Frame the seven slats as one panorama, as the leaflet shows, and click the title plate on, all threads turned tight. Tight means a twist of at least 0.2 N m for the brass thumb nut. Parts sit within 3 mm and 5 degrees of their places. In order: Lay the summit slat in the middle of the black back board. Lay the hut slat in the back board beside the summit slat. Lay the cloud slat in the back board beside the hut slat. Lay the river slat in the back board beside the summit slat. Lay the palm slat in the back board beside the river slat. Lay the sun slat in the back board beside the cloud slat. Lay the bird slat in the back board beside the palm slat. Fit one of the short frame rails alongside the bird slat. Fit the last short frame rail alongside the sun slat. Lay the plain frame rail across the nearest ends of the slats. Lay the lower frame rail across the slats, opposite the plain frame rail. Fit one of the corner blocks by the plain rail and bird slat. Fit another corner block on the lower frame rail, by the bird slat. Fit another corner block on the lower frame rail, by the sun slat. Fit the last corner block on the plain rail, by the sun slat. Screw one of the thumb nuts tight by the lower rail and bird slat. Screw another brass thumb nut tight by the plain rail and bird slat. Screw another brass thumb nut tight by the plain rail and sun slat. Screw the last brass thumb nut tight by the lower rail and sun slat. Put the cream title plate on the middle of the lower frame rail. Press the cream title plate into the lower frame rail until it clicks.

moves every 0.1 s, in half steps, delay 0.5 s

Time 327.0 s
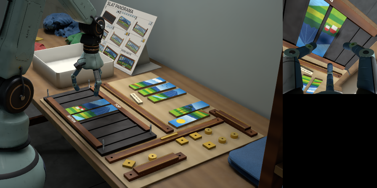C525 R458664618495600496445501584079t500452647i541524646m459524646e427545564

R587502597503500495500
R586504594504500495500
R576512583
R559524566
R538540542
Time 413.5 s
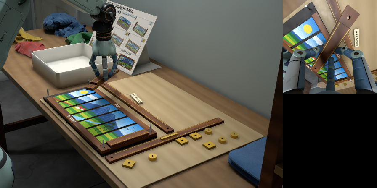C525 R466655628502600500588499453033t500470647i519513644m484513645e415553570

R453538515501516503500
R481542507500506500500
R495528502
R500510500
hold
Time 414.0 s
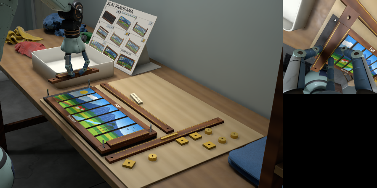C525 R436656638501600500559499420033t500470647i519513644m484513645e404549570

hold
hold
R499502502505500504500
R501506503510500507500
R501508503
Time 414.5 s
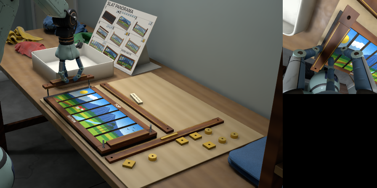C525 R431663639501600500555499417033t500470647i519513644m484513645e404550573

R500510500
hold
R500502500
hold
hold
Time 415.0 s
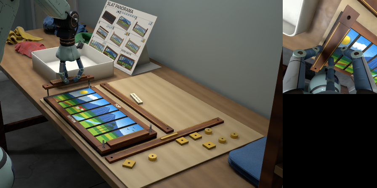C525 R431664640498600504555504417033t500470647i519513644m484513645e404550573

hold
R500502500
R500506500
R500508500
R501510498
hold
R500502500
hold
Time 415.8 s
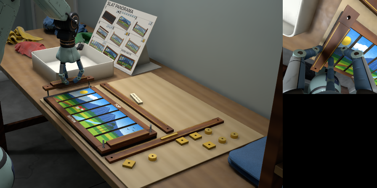C525 R431666640498600504555504417033t500470647i519513644m484513645e405551573

hold
R500506500
R500514500
R500518500
R500518500
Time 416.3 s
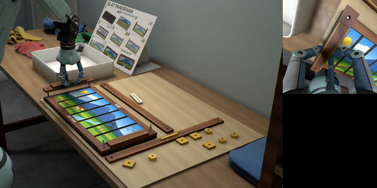C525 R431668640498600504555504417033t500470647i519513644m484513645e405551574

R500518500
R500518500
R500516500502500501500
R500516500
R500512500
R500508500
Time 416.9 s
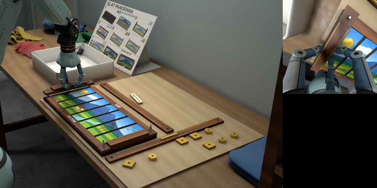C525 R431671640498600504555504417033t500470647i519513644m484513645e406552576

hold
hold
R500500500
hold
hold
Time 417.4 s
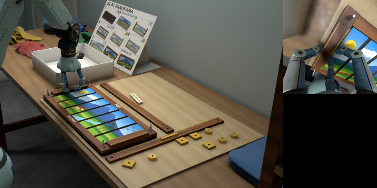C525 R431675640498600505555505417033t500470647i518513644m484513645e407554578

hold
Ri498497499m503495498
Rt500506498i501498500m500496499
Rt500501499i507501502m492501501
Rt500496499i512504502m486504501
Rt500495499i512504502m485505501
Rt500495500i512505502m486505502
Rt500497500i510504501m489504501
Ri508504501m491503501
Ri507503501m493503501
Rt500501500
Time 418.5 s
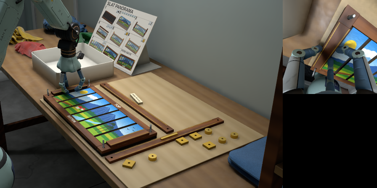C525 R431675640498600505555505417043t500467646i524515645m477515645e407554578

Rm497502501
Ri503502501
Ri501501501m499501501
Rm500501501
R500488500i500500501m501501501
R503468499t500497500i502502501m499502501
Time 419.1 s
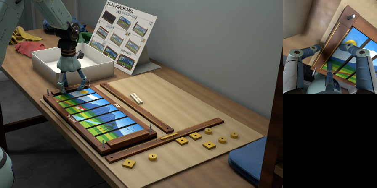C525 R431675640498600505555505417060t500464646i534519646m465519646e407554578

R510448498500496500500i499500500m501500500
R521438492500490500500
R549454486500474500500m501499499
R577476477498456499500
R598492471498440499500
R607500467499426497500
R609502466499416497500
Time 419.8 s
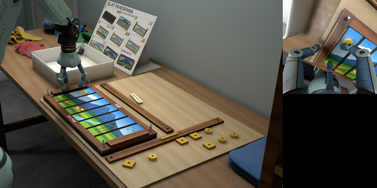C525 R432669639498600505556505417063t500463646i535520647m465520647e406551574

R611500467499412497500
R612500465502410496500
R609500466502412496500
R607502467500420496500
R609504467502428496500
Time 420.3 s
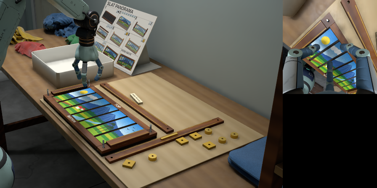C525 R453662633497600503587504450062t500462646i534520647m466519647e411553572

R588518473502444496500
R562534481501464498500
R534544489499482497500
R512546497
R501532498
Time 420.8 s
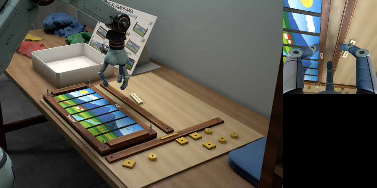C525 R483662623499600501596501528062t500462646i534520647m466519646e425560573

hold
hold
hold
hold
R500514500
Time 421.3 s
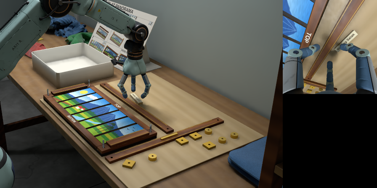C525 R498671619500600501584500555062t500462646i534520647m466519646e434569574

R500528500498500499500
R501528498
R500522500
R500516500
R500512500
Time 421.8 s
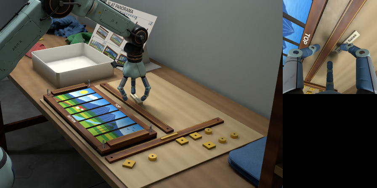C525 R498673618500600501584499555062t500462646i534520647m466519646e434569574

R498506499
R496502498
R494500495
R492500494
hold
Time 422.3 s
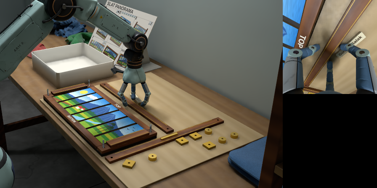C525 R498679618500600500584500555062t500462646i534520647m466519646e436572575

R498496499
R502490501
R502482501
R502476501
R500476500
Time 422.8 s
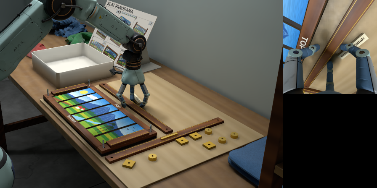C525 R497680617501600500584499555062t500462646i534520647m466520646e436571575

R500490500
R502506501
hold
R502502501
hold
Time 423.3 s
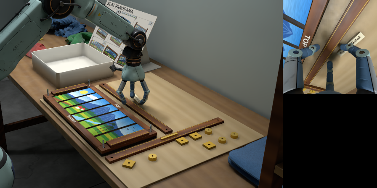C525 R497675618500600500584499555062t500462646i534520647m466519646e435570574

hold
hold
R501518503
R503534504497500501500
R502532501
R500518500
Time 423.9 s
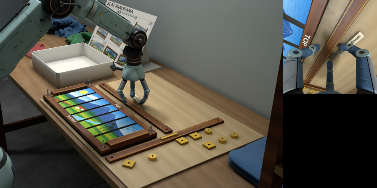C525 R497675618500600500584500555062t500462646i534520647m466519646e435570574

R498508499
hold
Ri500499500
hold
hold
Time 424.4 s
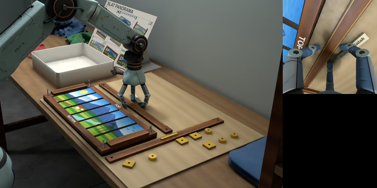C525 R498681618500600499584500555062t500462646i534520647m466519646e437573576

Rt500504500i496497500m504498500
hold
Rt500504500
Rt500504500m504498500
Rt500504500i496498500m504498500
Rt500504500i496498500
Rt500504500m504498500
Rt500504500i496498500m504498500
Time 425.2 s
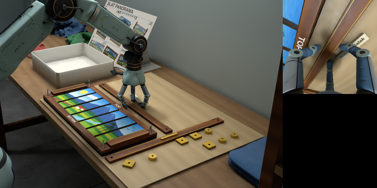C525 R498681618500600500584500555058t500464646i533519646m468518646e437573576

Rt500499500i496498500
Ri501500500m504497500
hold
Rt500504499i497498499m503498499
Rt500508498i493496498m506496497
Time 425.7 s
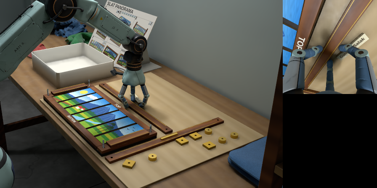C525 R498681618500600500584500555049t500470646i530518646m473516646e437573576

Rt500510498i490494498m508495497
Ri492495498m508494497
Rt500508498i495495499m506494498
Ri498495499m503493498
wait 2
R500500500
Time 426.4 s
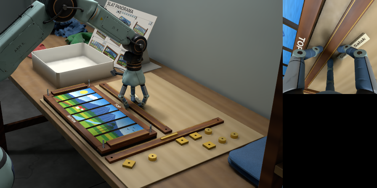C525 R498681618500600499584500555041t500471646i525516645m477515645e437573576

R500496500i499495499m501493499
R500488500
R500478500
R500458500
R500438500t500509497i500495499
R498418499
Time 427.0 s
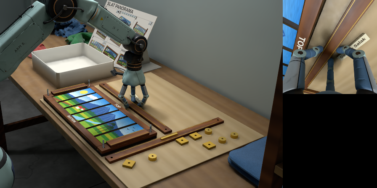C525 R498681618500600499584501555038t500471646i522515645m480514645e437573576

R494410495
R470432479
R447466462i501495500m500493499
R437496455
R442516459499498502500
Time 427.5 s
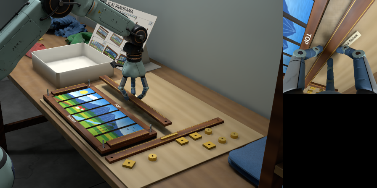C525 R498670618500600499584500555038t500471647i522515645m479514645e434569574

R463534476
R486542491
R498530499500500500500i502494499
hold
hold
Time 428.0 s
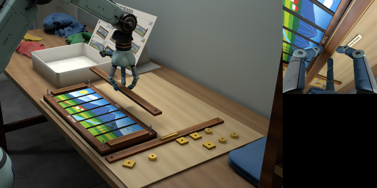C525 R487659610500600499584500555038t500471647i523515645m479514645e424557567

hold
hold
R500502500499500502500
R498504499500498504500
R500504500
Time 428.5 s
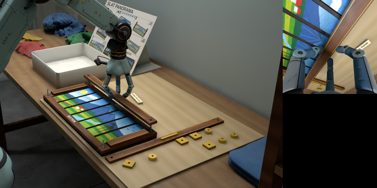C525 R483666608500600499583500556039t500470647i523514645m479514645e423556566

R500504500
R500504500
hold
hold
hold
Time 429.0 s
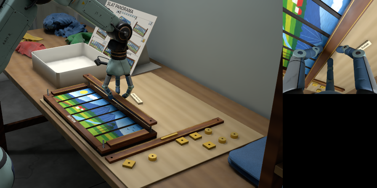C525 R483667608498600499583502556039t500470647i523514645m479513645e423557567

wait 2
R503498499500502500500
R504500500
R502506501
R500510500
R500510500
R500508500
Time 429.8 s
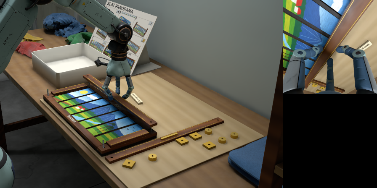C525 R483667608498600499583502556039t500470647i523514645m479513645e424557567

hold
hold
hold
R500506500
R500512500
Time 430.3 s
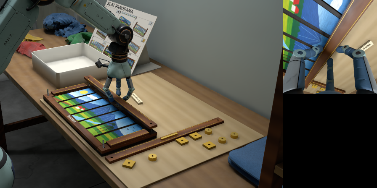C525 R484669608498600499583502556039t500470647i523514645m479513645e425558567

R500516500
R500516500
R500514500
R500514500
R500512500
R500508500
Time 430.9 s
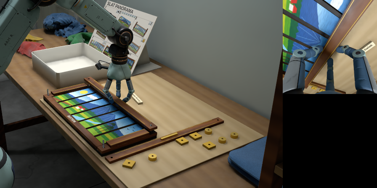C525 R484671608498600499583502556039t500470647i523514645m479513645e425559568

hold
hold
hold
Rt500505499i501498500m500497500
Rt500501500i499500500m501500500
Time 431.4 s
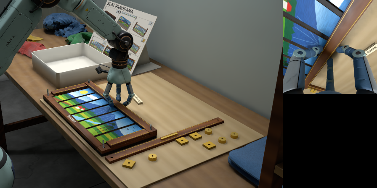C525 R484675608498600499583502556039t500470647i524514645m479513645e427560569

Rt500498500i502501500m498501500
Rt500496500i504502500m496502500
Rt500494499i507503500m491503500
Ri507503501m491503501
Rt500498500i504502501
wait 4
R500476500
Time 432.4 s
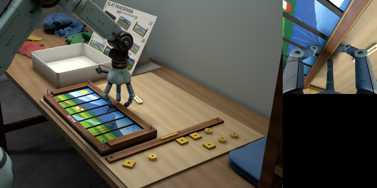C525 R484675608498600499583502556052t500464646i529517645m473517646e427560569

R501448498
R506428492
R515426483498496499500t500498500i502501501m497501501
R538446458498490499500
R559474433498484499500t500498500i502501500m498501500
R576492414496478498500
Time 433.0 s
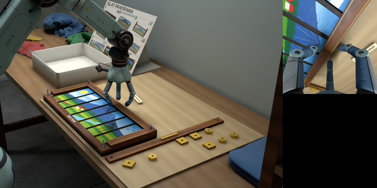C525 R484672608498600499583502556055t500464647i531518646m469518646e426560568

R582498406495474497500
R585502405495470497500
R583500404495468497500
R584502403495470496500
R583502404495472496500
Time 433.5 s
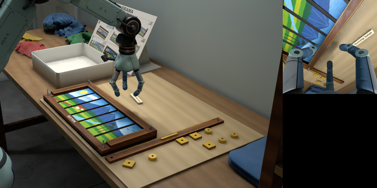C525 R493658596499600498578502563060t500462647i533519647m467519647e424556563

R582502406495474496500
R577508413497478496500
R558530434497484496500
R534552461497490496500
R515560483499496497500
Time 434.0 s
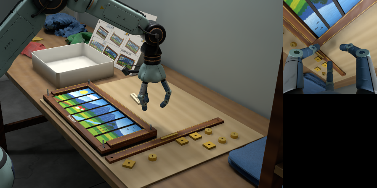C525 R516658570503600494558503582060t500462647i533519646m467519646e435561556

R504554495
R500532500
R499510502
hold
hold
